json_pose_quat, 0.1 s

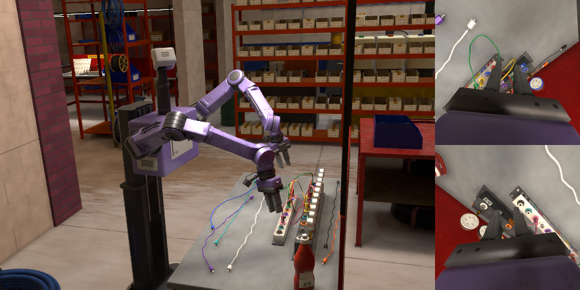R 648 -224 148, 26 -7 -96, -84 48 -26, 27. L 549 225 167, 24 14 -96, 67 69 27, 27. Base. Camera 1113 -1666 859, -42 86 -29, 91 42 -5
{"right": {"position": [0.648, -0.224, 0.148], "rotation": [0.098, -0.502, 0.854, -0.097], "gripper": 0.027}, "left": {"position": [0.549, 0.225, 0.167], "rotation": [0.085, 0.379, 0.915, 0.111], "gripper": 0.027}, "base": [0.000, 0.000, 0.000]}

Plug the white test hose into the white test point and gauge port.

{"right": {"position": [0.649, -0.293, 0.134], "rotation": [0.025, -0.560, 0.816, -0.139]}, "left": {"position": [0.523, 0.214, 0.141], "rotation": [0.004, 0.446, 0.884, 0.140]}}
